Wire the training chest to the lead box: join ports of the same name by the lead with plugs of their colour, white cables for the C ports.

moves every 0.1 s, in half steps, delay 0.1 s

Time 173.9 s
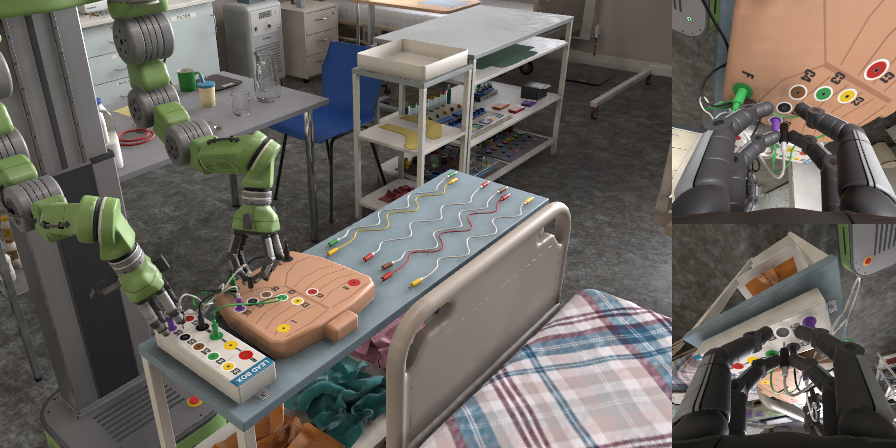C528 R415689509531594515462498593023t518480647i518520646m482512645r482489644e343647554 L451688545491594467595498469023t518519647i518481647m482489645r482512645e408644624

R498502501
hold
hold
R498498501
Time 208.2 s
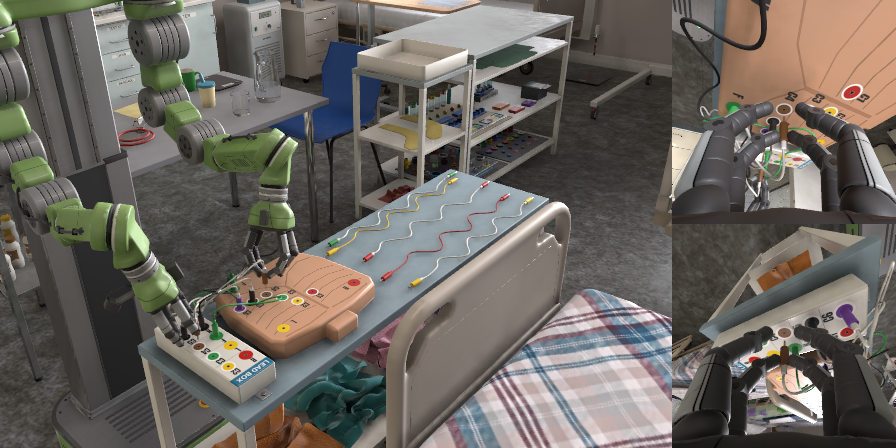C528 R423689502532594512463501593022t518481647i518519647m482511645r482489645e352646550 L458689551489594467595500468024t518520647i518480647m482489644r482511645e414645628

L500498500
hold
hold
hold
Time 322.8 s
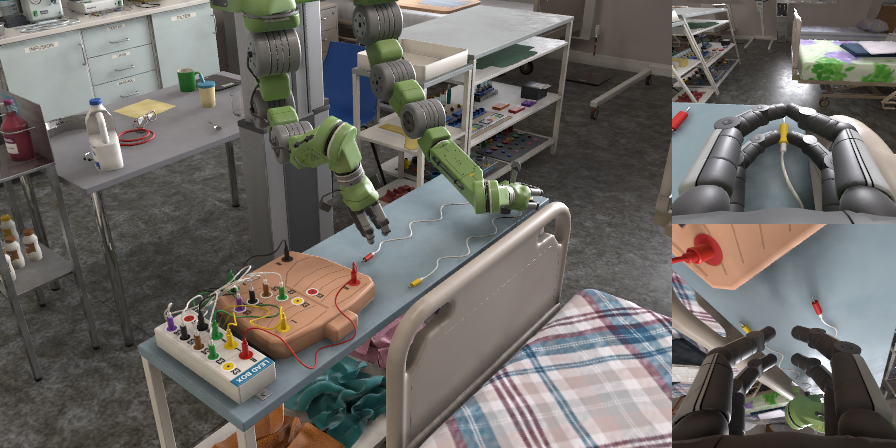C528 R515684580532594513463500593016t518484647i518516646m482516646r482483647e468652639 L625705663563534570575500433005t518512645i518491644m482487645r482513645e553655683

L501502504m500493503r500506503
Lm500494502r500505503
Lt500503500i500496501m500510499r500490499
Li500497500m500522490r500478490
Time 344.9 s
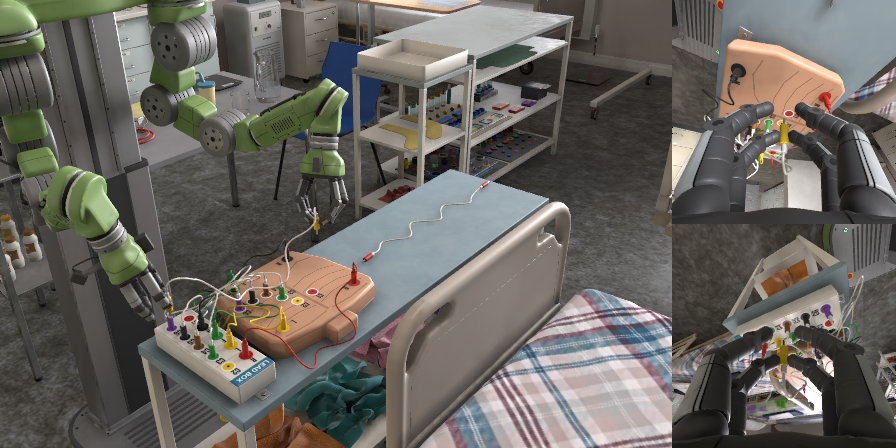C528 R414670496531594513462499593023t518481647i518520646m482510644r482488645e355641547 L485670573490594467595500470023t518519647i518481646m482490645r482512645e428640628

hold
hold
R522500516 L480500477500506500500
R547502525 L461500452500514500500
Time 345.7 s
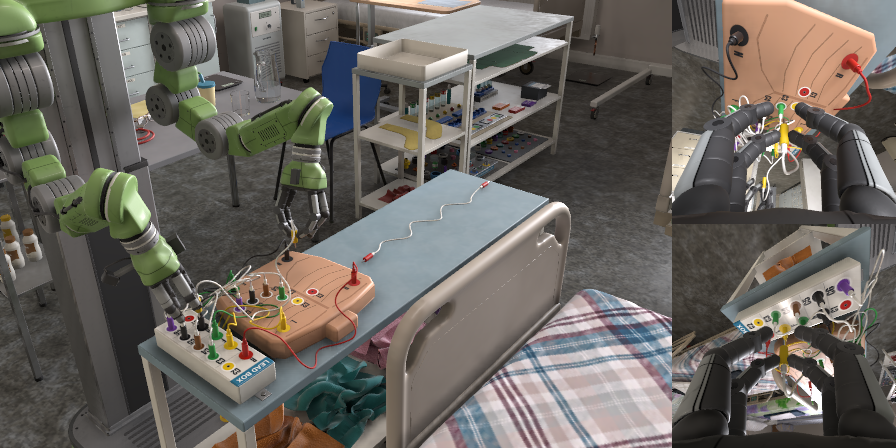C528 R429672496531594513463500593023t518481647i518520646m482510644r482488645e361642543 L473671558485594470590500456023t518519647i518481646m482490645r482512645e427640624

R547538456 L504526429498528501500
R533552470 L534544446497526500500
R516550485 L533556470497516500500
R504538495 L514560492
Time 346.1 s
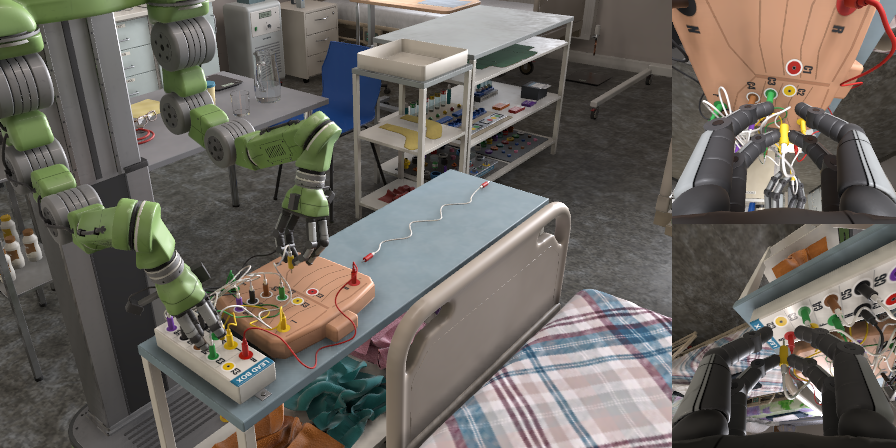C528 R439682487531594514463499593023t518481647i518520646m482510644r482488645e369643535 L475678543479594473579500439023t518519647i518481646m482490645r482512645e435641613

R497526502 L501546504
R495518504497500500500 L498530507
R497510502 L498518504499500498500
R500508500 L501512502
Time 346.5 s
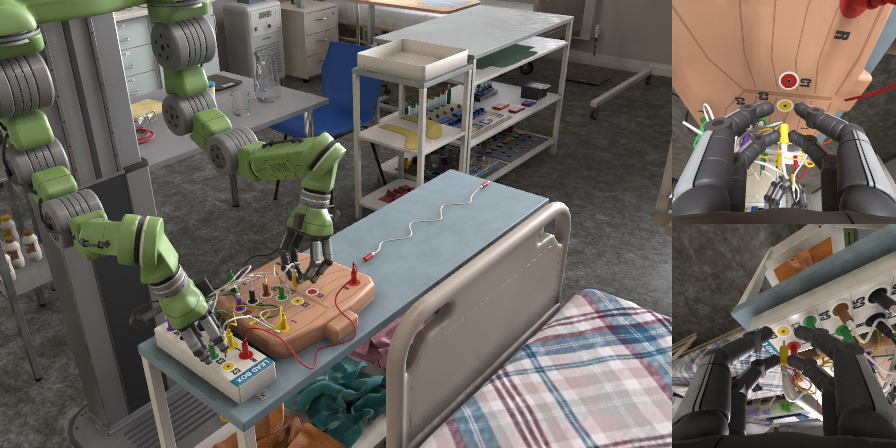C528 R439688487532594512463500593023t518481647i518520646m482510644r482488645e369646536 L475688543479594473579500438023t518519647i518481646m482490645r482512645e435645613

R500506500 L501508502
R500502500
L498500501
R497498502
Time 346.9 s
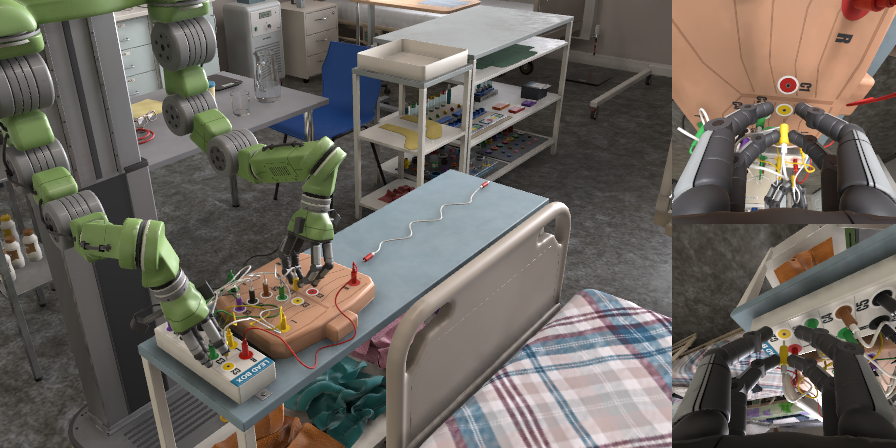C528 R439689487532594512463500593023t518481647i518520646m482510644r482488645e369647536 L476689543479594473579500438023t518519647i518481646m482490645r482512645e435647613

hold
hold
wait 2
R501498502 L500500503
hold
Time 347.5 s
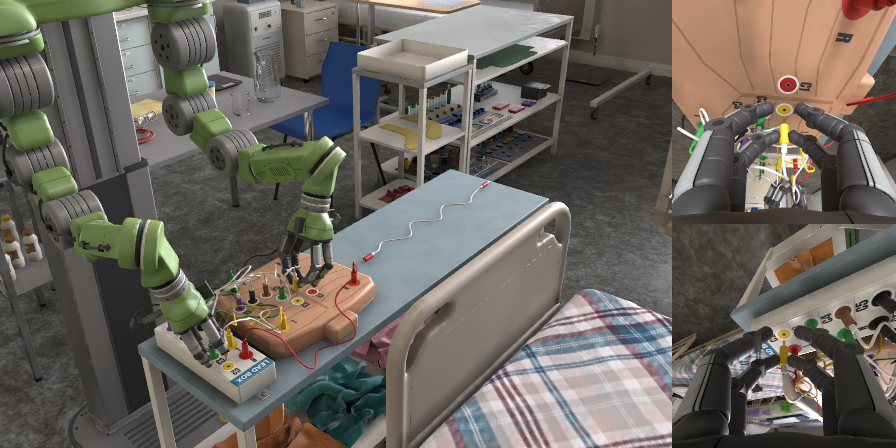C528 R439689487532594512463500593023t518481647i518520646m482510644r482488645e369647536 L476689543479594473579500438023t518519647i518481646m482490645r482512645e435647613

R501498504 L500498503
hold
hold
R498498501
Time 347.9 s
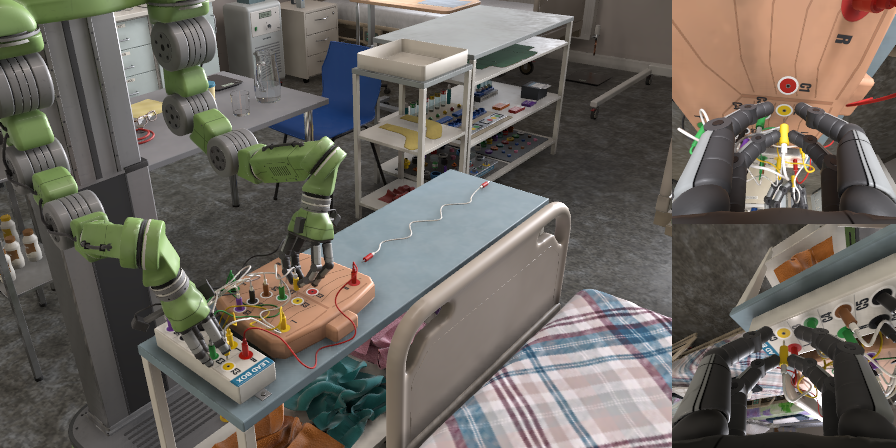C528 R439689487532594512463501593023t518481647i518520646m482510644r482488645e369647536 L476689543479594473579500438023t518519647i518481646m482490645r482512645e435647613

R498502501 L498504501
R497510502 L498512504
R498514504 L498516504
R498514501 L498514501
R498510501 L498510501
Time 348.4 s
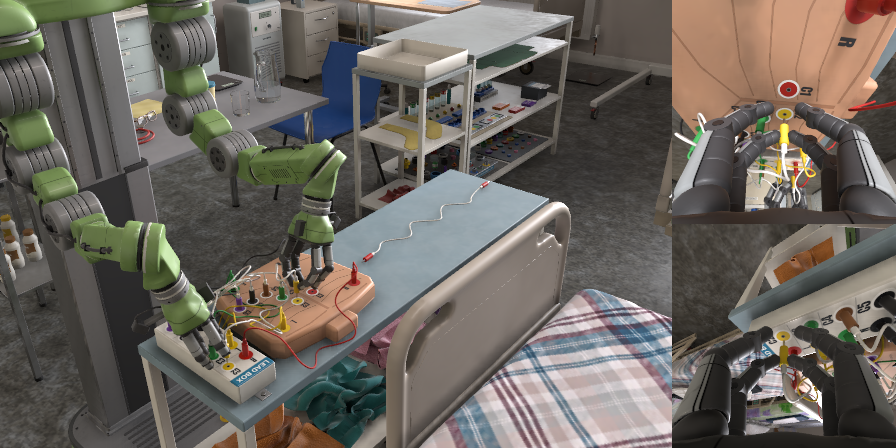C528 R439691487532594512463501593023t518481647i518520646m482510644r482488645e369648536 L476692543479594473579500438023t518519647i518481646m482490645r482512645e435648614

R498506501 L498506501
R500504503 L500504503
R500504503 L500504503
hold
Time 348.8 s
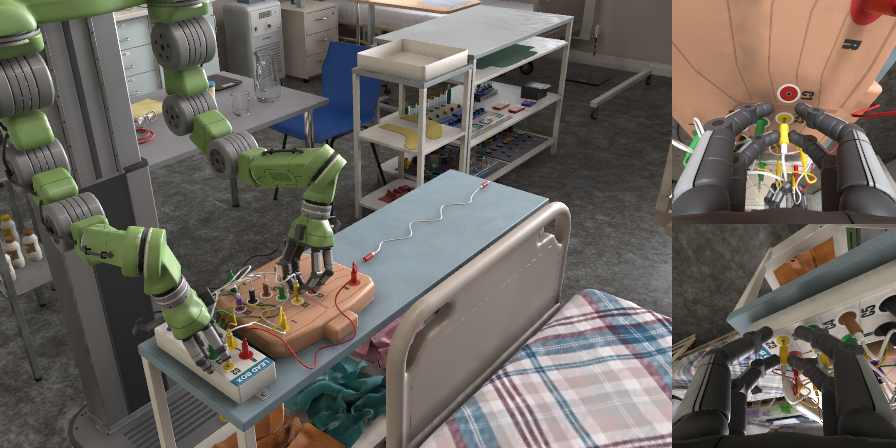C528 R439693487532594512463500593023t518481647i518520646m482510644r482488645e369648536 L476694543479594473579500438023t518519647i518481646m482490645r482512645e435648614

L498500501
hold
hold
R498504501498500501500 L498502501503500498500
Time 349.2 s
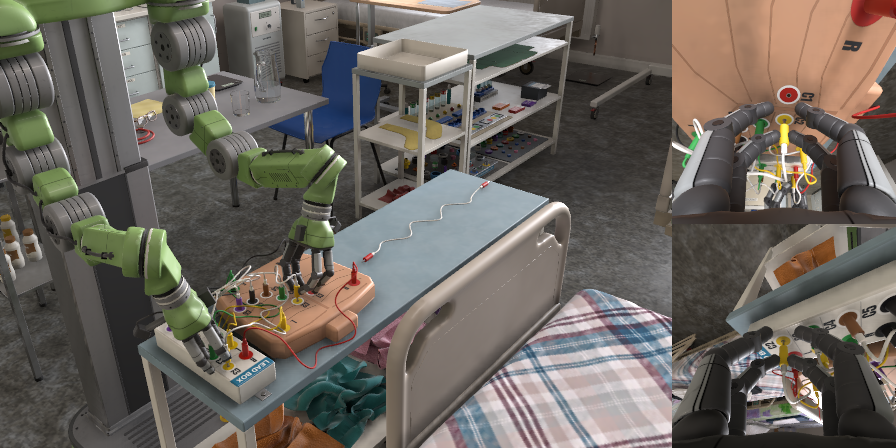C528 R439693487532594512463501593023t518481647i518520646m482510644r482488645e369649537 L476694543479594473579500438023t518519647i518481646m482490645r482512645e435649614

R498506501498500504500 L498504501510500493500
R497508502498500507500 L496506501514500489500
R500510503496500508500 L496506501517500487500
R498510501498502507500 L498506501513500490500
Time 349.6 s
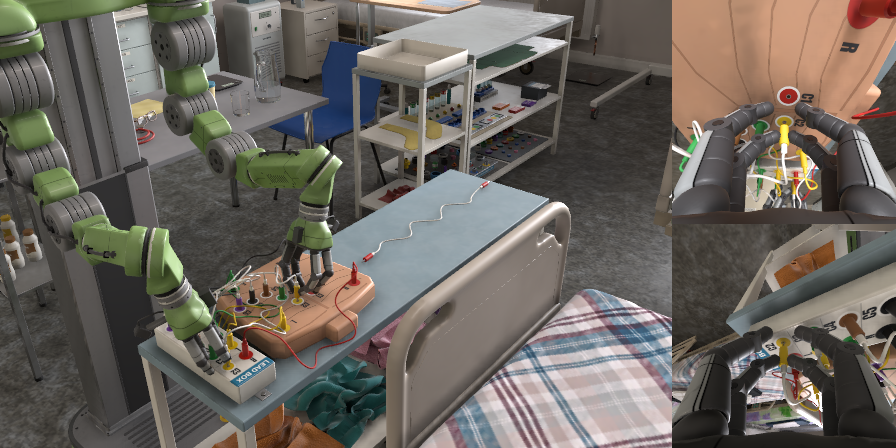C528 R439694487530595511463501593023t518481647i518520646m482510644r482488644e369648537 L476694543484596478579499438023t518519647i518481646m482490645r482512645e434648612

R498510501499502506500 L498506501506500495500
hold
hold
Rm500487495r500511497
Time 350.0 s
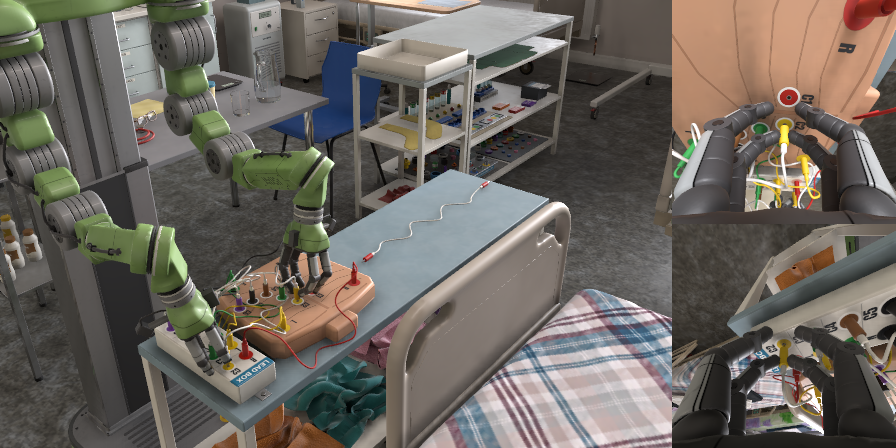C528 R439694487527596509463501593023t518481647i518520646m482510644r482488644e370648536 L476695543488598483579499438023t518519647i518481646m482490644r482512644e434648611

Rm500480489r500520489
Rr500521489
hold
Rm500481490
hold
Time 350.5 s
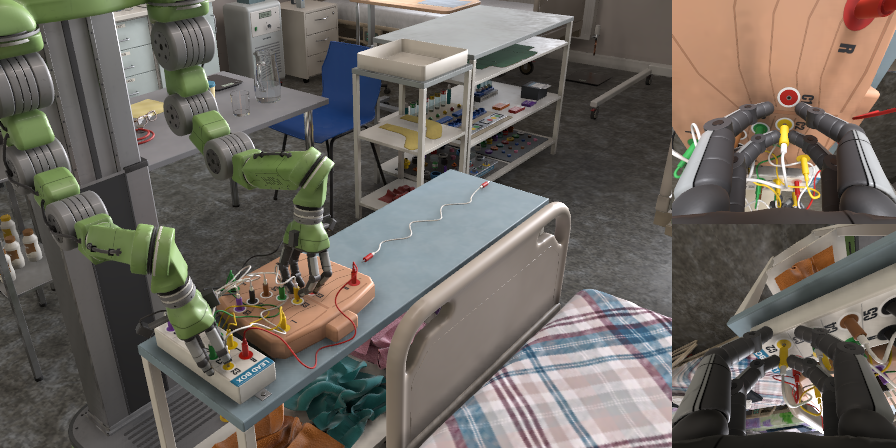C528 R439694487527596509463501593023t518481647i518520646m482510643r482488644e370648536 L476695543488598483579499438023t518519647i518481646m482490644r482512644e434648611

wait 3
R497510502
hold
hold
R498512504
hold
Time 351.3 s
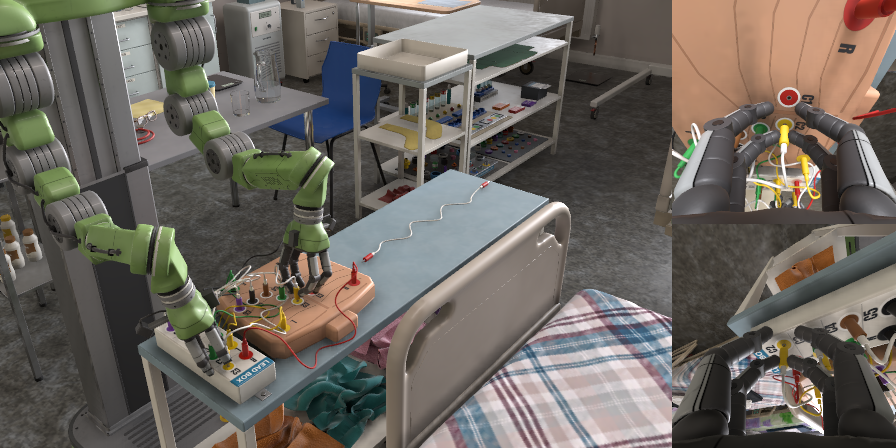C528 R439694487527596509463501593023t518481647i518520646m482510643r482488643e370648537 L476695543488598483579499438023t518519647i518481646m482490644r482512644e434648611

hold
R497506502
hold
Rt500503500i500498500m500507504r500495503 Lt500497500i500502500m500496502r500504502
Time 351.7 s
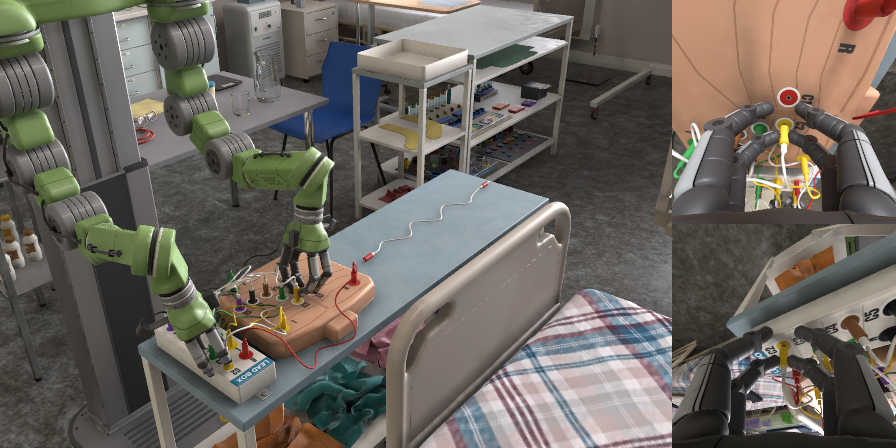C528 R439695487527596509463501593023t518481647i518520646m482510643r482488643e370648537 L476695543488598483579499438023t518519647i518481646m482490644r482512644e434648611

R498500501t500504499i500495499m500502502r500499502 L498500501t500497499i500504499m500500501r500500501
R498496501t500511496i500484494m500490497r500511497 L498498501t500492497i500512496m500508497r500491497
Rt500518492i500473488m500477489r500524489 Lt500499500i500501500m500495501r500503501
Rt500497502i500503502m500506502r500495502 L498496501m500494501
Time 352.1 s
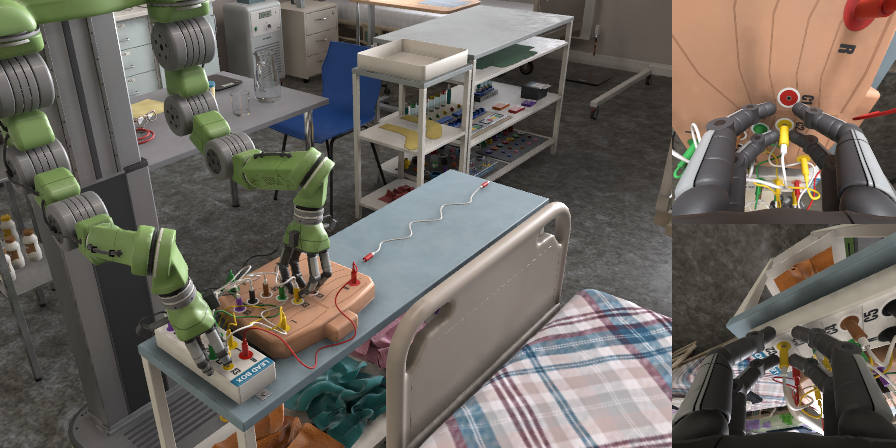C528 R439695487526596510463501593004t518489644i518509643m482511645r482488645e370648536 L476695543488598484579500438010t518514645i518488644m482489645r482513645e434648611

R498494501t500491504m500508503r500493502 Lt500503502m500493502r500505502
Rm500509503r500492502 L497496502i500498501m500496501r500503501
R501490502498498507500m500505502r500496501 L498490501502500499500m500497501r500501500
R502484503496498511500m500501500r500499500 L499484498503500498500
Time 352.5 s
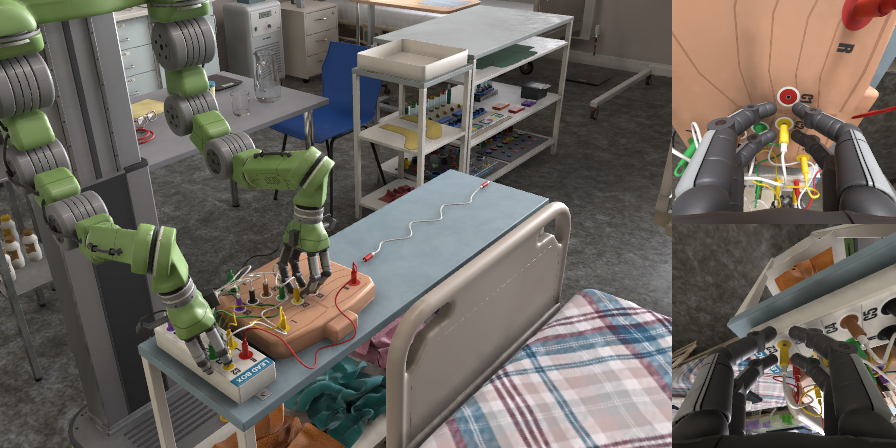C528 R439694487525596509463501593015t518484647i518515647m482518647r482482647e371647536 L476694543488598484579500438017t518516647i518484646m482483647r482517647e434647611

R502482503496500511500m500499499r500501500 L499482498503500498500
R501486504496500511500m500498499 L497484500m500499500r500499500
R500490503498500507500r500501500 L498490501m500501500
hold
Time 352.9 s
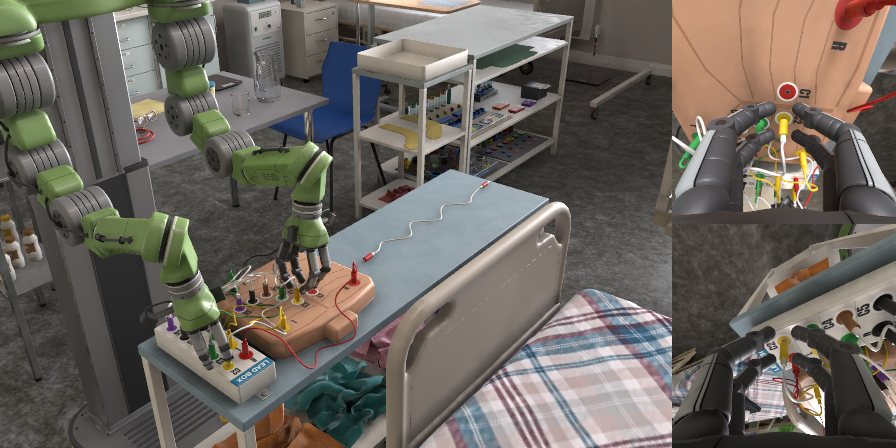C528 R439691487518598507463500593017t518483647i518516647m482517647r482483647e374645536 L476691543490598486579500438017t518516647i518483646m482482647r482517647e434646610

hold
L498498501m500501499
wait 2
Lt500503500i500497500m500509500r500492500
Lm500518492r500482492
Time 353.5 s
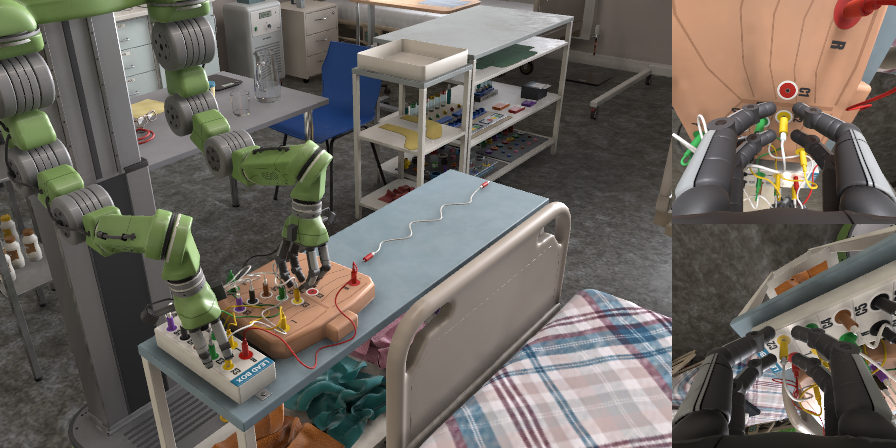C528 R439691487517598507463500593017t518483647i518516647m482517647r482483647e374644536 L476691543489598486579500438018t518517647i518483646m482485646r482515647e434645610

Lm500518492r500482492
Lm500518491r500482491
Lm500517491r500483491
hold
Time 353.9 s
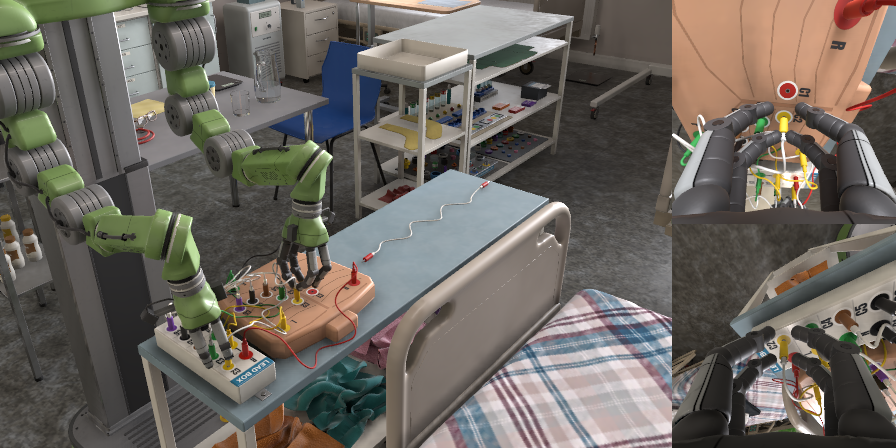C528 R439691487517598507463500593017t518483647i518516647m482517647r482483647e374644536 L476691543489598486579500438023t518519647i518481646m482491644r482509645e434645610

Lr500483491
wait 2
Rt500497500i500503500m500482493r500518493
Rm500482492r500518492
Ri500503500m500482492r500518492
Rm500483491r500517491
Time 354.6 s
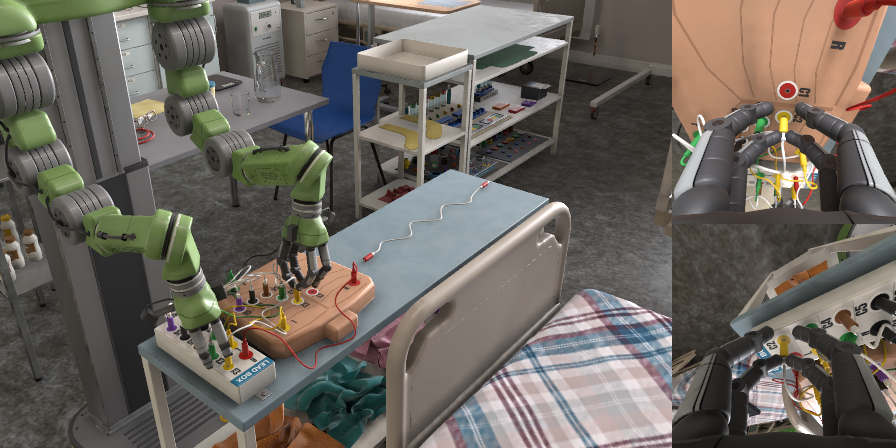C528 R439691487517598507463500593021t518481647i518518647m482509644r482491644e374644536 L476691543490598486579500438023t518519647i518481646m482491644r482509644e434645610

Rm500483491r500517491
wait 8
R500498503498500501500 L498502501
R500502503 L498504501501500502500
R498506504 L500508503
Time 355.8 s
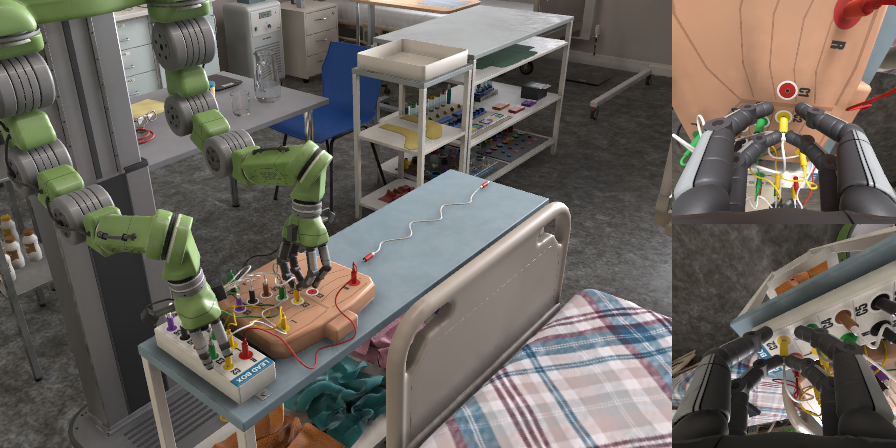C528 R439691487516598506463500593023t518480647i518520647m482508644r482491644e374644536 L476691542489598486579500438023t518519647i518481646m482491644r482509644e434645609

R497512502 L498514504
R497518502501500502500 L496520505502500499500
R497522502 L496524505
R495526504r500513494 L498528504r500486494
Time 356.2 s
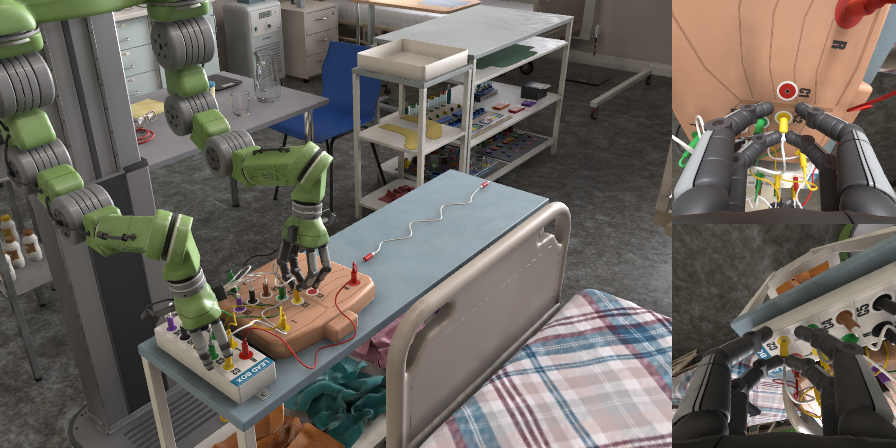C528 R439691487517598506463501593023t518480647i518520647m482508644r482491643e374645536 L476692542489598486579499439023t518519647i518481646m482491644r482508644e434646609

R495530504 L498526504
R495532504m500486494r500514494 L495526504r500486494
L497526502m500512495
Rm500487494 L497526502
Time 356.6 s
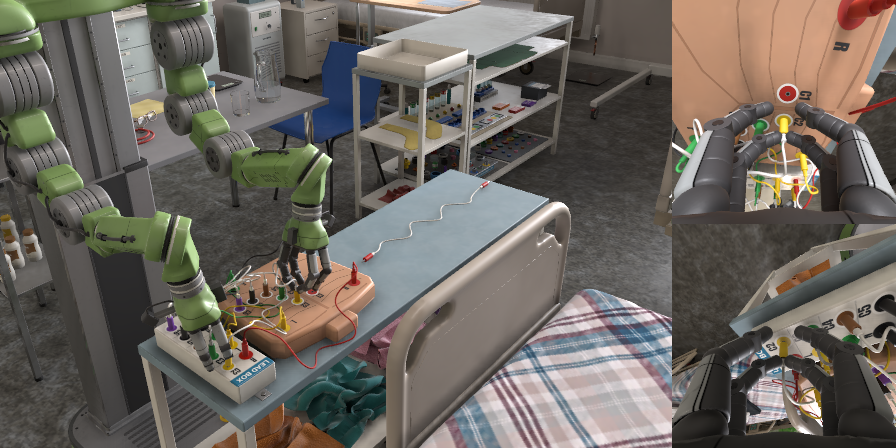C528 R439692487518598505463502593023t518480647i518520647m482508643r482490642e374645536 L476693543490598485579499439023t518519647i518481646m482492643r482509643e434647610

R497530502 Lr500490497
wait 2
R495536504
R495542504
R495542504
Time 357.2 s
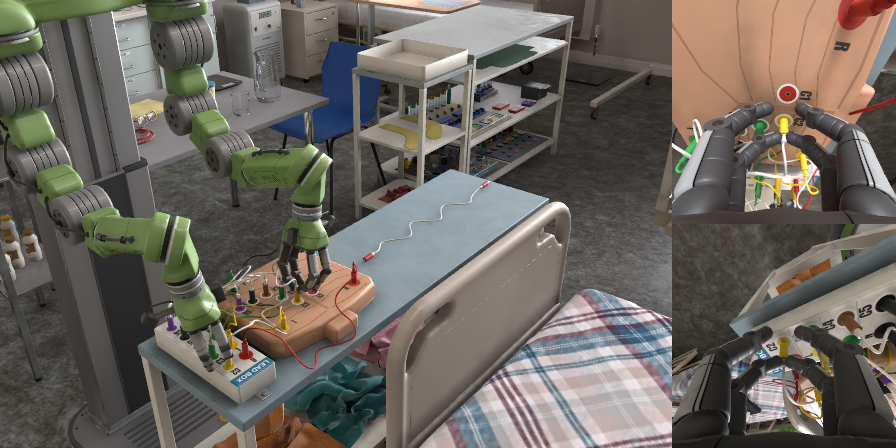C528 R440692487519598505463502593023t518480647i518520647m482508642r482491642e374645536 L476693543490598484579499439023t518519647i518481646m482492643r482509643e434647610

R495542504
hold
hold
R500514503t500503499i500496499m500506504r500495504 L498510501t500498500i500501500m500494504r500505504
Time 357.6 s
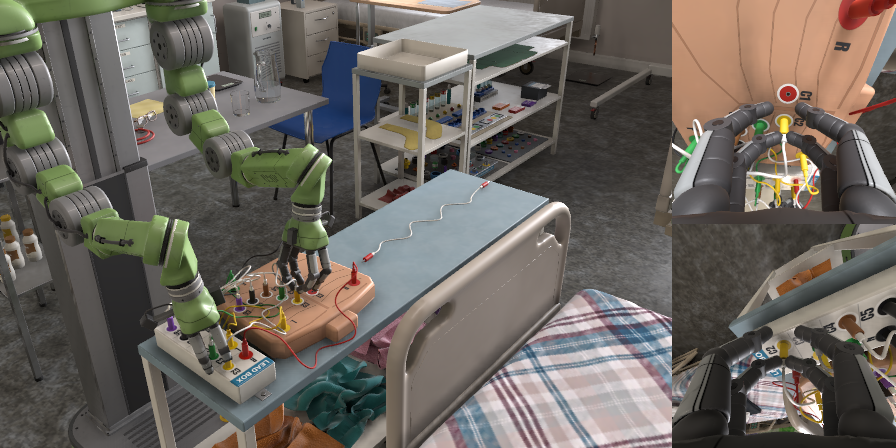C528 R439693487519598505463502593023t518480647i518520647m482508641r482490642e373646536 L476693543490598484579499439023t518519647i518481646m482492642r482510643e434647610

R498496501t500507498i500490497m500501502r500500502 L498498501t500494498i500508498m500500502r500499501
R498494501t500506498i500491497m500501502 L500496500t500493498i500509498m500501501r500497500
R500494503t500505499i500493498m500498500r500503500 Lt500499500i500501500m500493502r500505501
R498494504t500498502i500504502m500506503r500494503 L495498504t500502501m500493502r500508502
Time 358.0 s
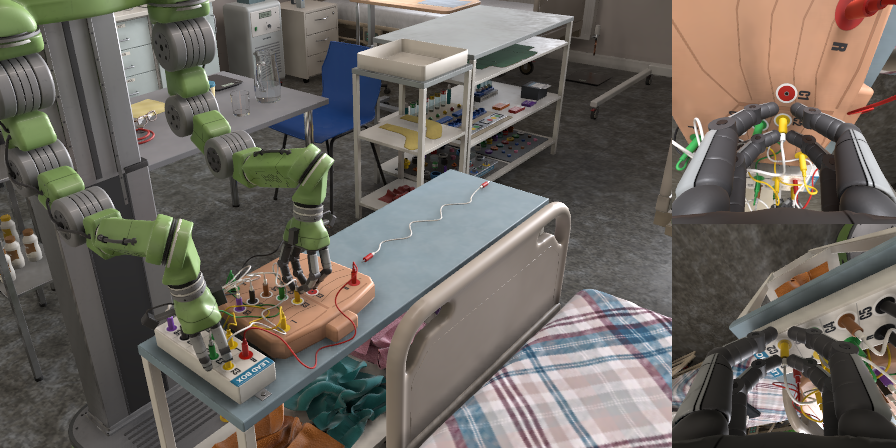C528 R439693487516598507463500593007t518487645i518511644m482511644r482490644e374645536 L476692543489599487579500439011t518514645i518487645m482488645r482510645e434646609

R497492502m500508503 L496494505m500492502r500507502
R493480500t500497501m500507502r500494502 L503476508i500498501m500497501r500503501
R485464497m500502501 L511456514m500501500
R475448494r500499500 L520438533498496501500
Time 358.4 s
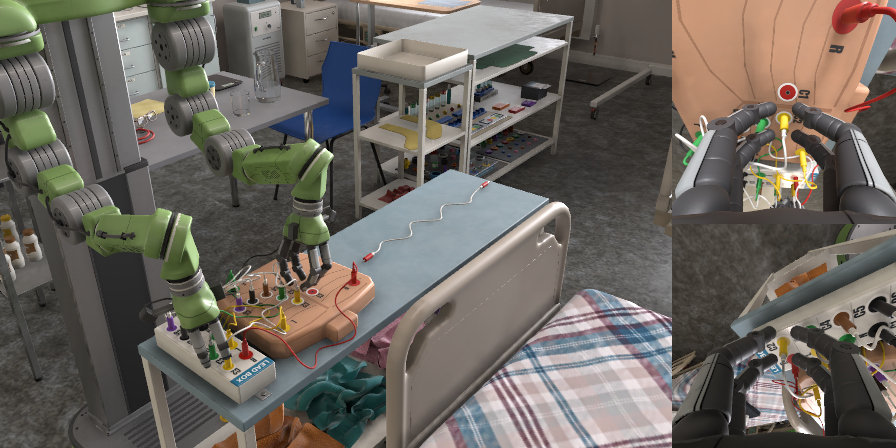C528 R438689487516599506463500593015t518484647i518515646m482517647r482484647e374644536 L477689544490599487579500438017t518516646i518484646m482482647r482517646e434645609

R464440492500500497500i500501500m500499500 L527434552497492502500
R446444491504500495500 L533448570494486505500
R430454491504500492500 L539464584491482504500
R423466491504500492500 L542474588491480504500
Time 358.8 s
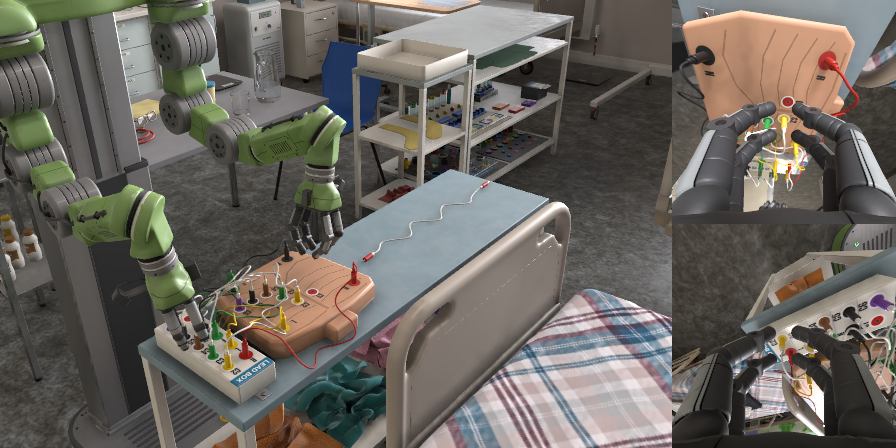C528 R429677485519598507463500593016t518484646i518516646m482517647r482483647e370640536 L484677556489598482584500445017t518516646i518483647m482484647r482517646e435639615

R418476492506498491500 L542480588492478506500
R416480489507498490500 L544482587492478506500
R419482489506500491500 L543484586491478504500
R427484490504500492500 L538484579492480503500
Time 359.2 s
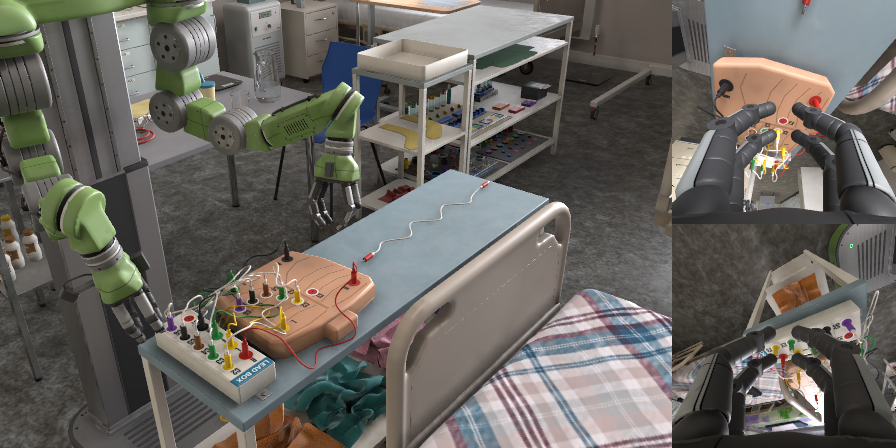C528 R411671482527596511463500593016t518484646i518516646m482517647r482483647e359639538 L494672575488595473592500460017t518516646i518483647m482484647r482517646e436637624

R440488493504500492500 L530486565495484504500
R465492497 L516492538497492502500
hold
hold
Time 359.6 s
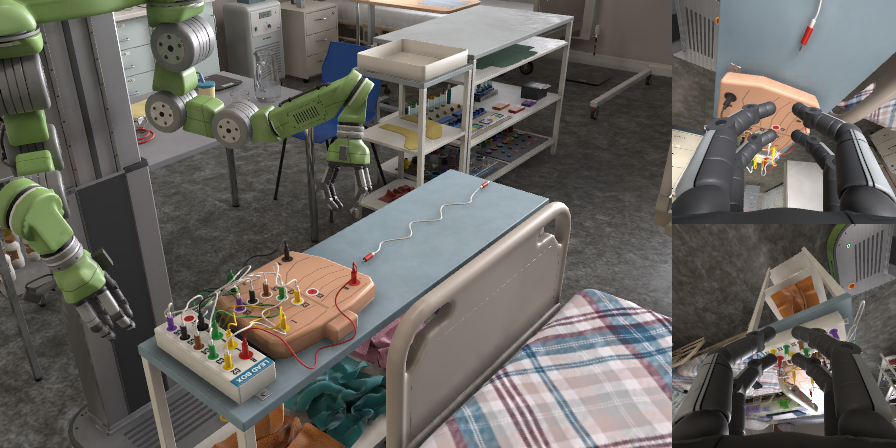C528 R401669481532594513463500593016t518484646i518516646m482517647r482483647e353637540 L499670586489594467595500469017t518516646i518483647m482484647r482517646e437635630

hold
L498498501
hold
R497500502
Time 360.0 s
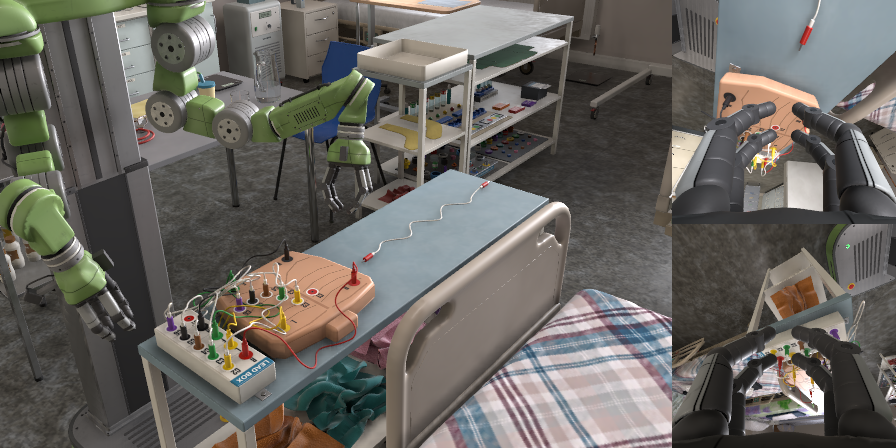C528 R401669481531594513463500593016t518484646i518516646m482517647r482483647e353637540 L499670586489594468595500469017t518516646i518483647m482484647r482517646e437635630

hold
L498500501
R498500501
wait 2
B500502500
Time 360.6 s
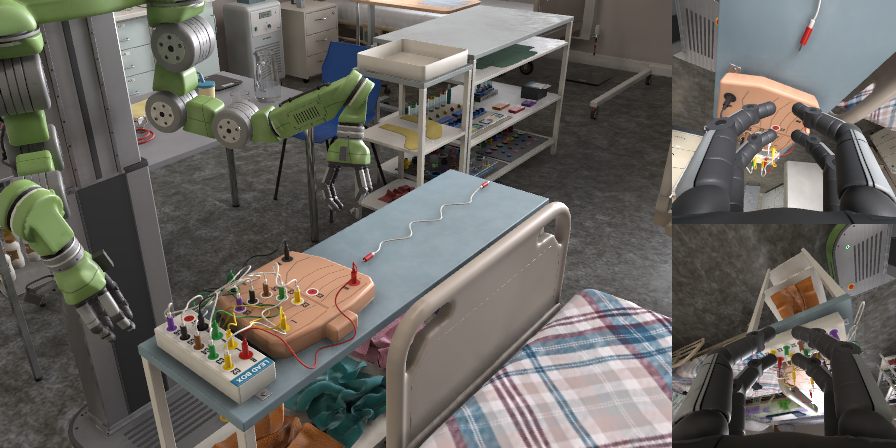C528 R401670481531594513463500593016t518484646i518516646m482517647r482483647e353637540 L499670586489594468595500469017t518516646i518483647m482484647r482517646e437635630

B500506500
B500512500
B500518500
B500524500
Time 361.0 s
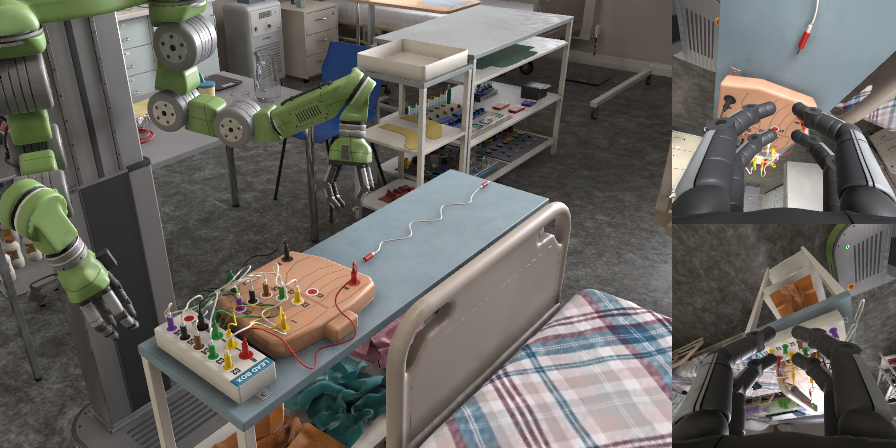C528 R403670483532594513463500593016t518484646i518516646m482517647r482483647e355637542 L501669588489594468595500469017t518516646i518483647m482484647r482517646e438635631

B500530500
B500536500
B500541500
B500545500
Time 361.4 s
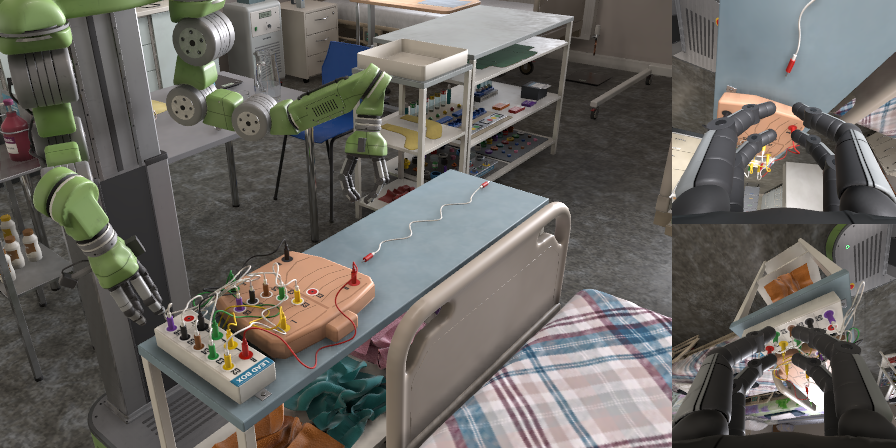C528 R414670496531594513463500593016t518484646i518516646m482517647r482483647e367637555 L513670600489594468595500469017t518516646i518483647m482484647r482517646e450635644

B500550500
B500554500
B500557500
B500560500
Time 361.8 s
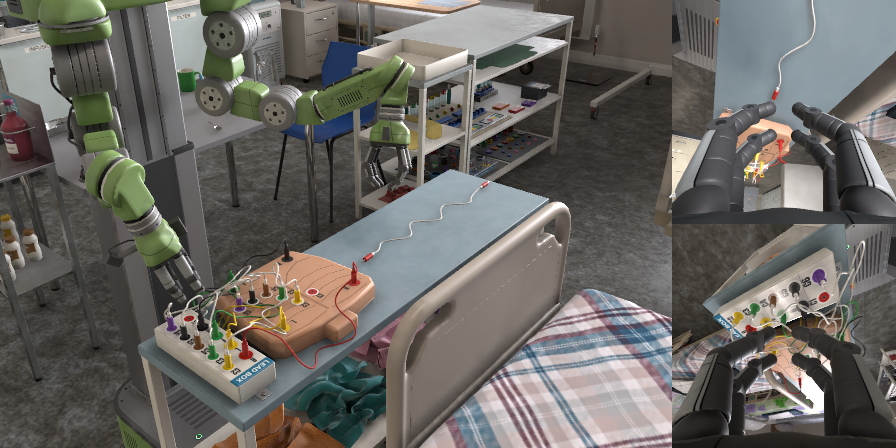C528 R430670513531594513463500593016t518484646i518516646m482517647r482483647e383637572 L528670618489594468595500469017t518516646i518483647m482484647r482517646e466635662

B500562500
B500564500
B500565500
B500566500
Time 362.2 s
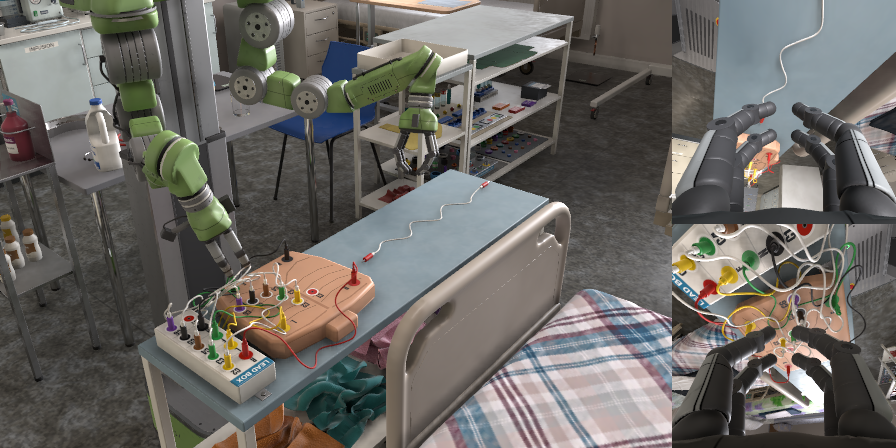C528 R450670534531594513463500593016t518484646i518516646m482517647r482483647e402637593 L548670639489594468595500469017t518516646i518483647m482484647r482517646e485635682

B500567500
B500566500
B500564500
B500563500
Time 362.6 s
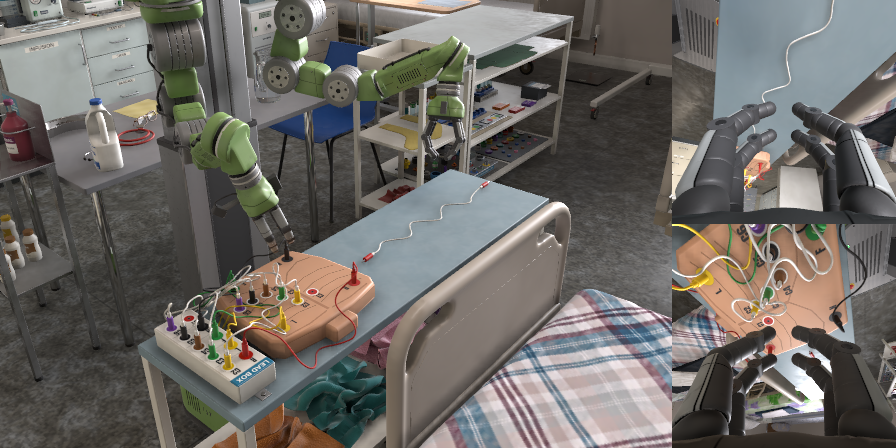C528 R467669553531594513463500593016t518484646i518516646m482517647r482483647e417637609 L565670658489594468595500469017t518516646i518483647m482484647r482517646e500635699

B500561500
B500558500
B500555500
B500551500
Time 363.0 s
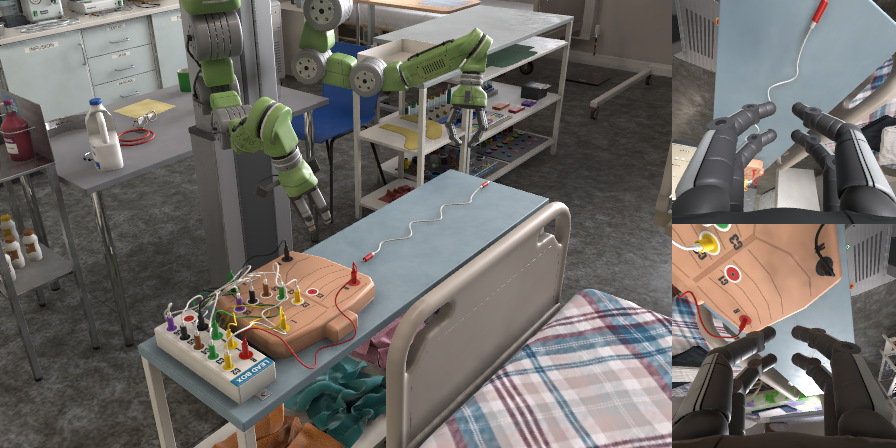C528 R487669575531594513463500593016t518484646i518516646m482517647r482483647e439637633 L585670679489594468595500469017t518516646i518483647m482484647r482517646e523635723

B500546500
B500541500
B500536500
B500531500
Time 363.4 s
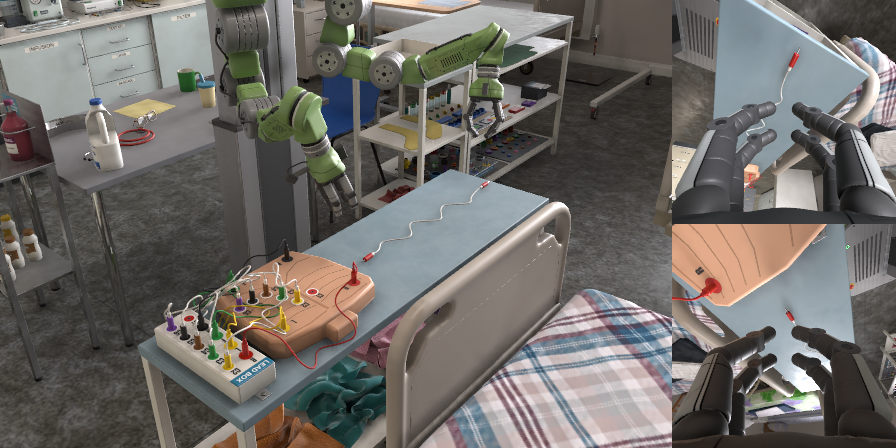C528 R500669589531594513463500593016t518484646i518516646m482517647r482483647e452637647 L598670693489594468595500469017t518516646i518483647m482484647r482517646e535635737

B501526500
B501520500
B500514500
B499507500
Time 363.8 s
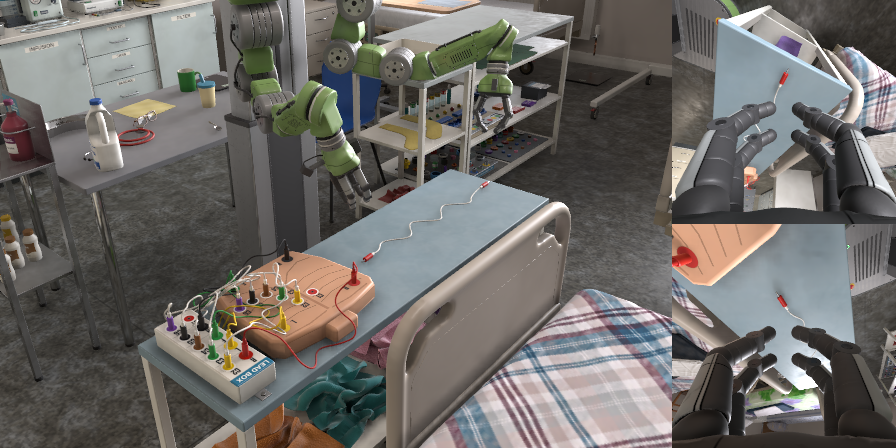C528 R507669595531594513463500593016t518484646i518516646m482517647r482483647e458637654 L605670700489594468595500469017t518516646i518483647m482484647r482517646e542635743

hold
hold
hold
hold
